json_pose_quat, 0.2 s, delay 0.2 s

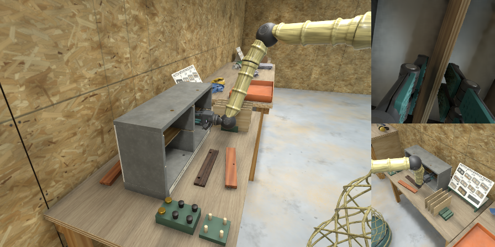R 872 -455 164, 98 -20 0, 0 0 100, 26. Base. Camera 695 654 632, 16 -90 -42, -99 -17 -1
{"arm": {"position": [0.872, -0.455, 0.164], "rotation": [0.549, 0.548, 0.446, 0.446], "gripper": 0.026}, "base": [0.000, 0.000, 0.000]}

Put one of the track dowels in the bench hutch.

{"arm": {"position": [0.822, -0.444, 0.164]}}
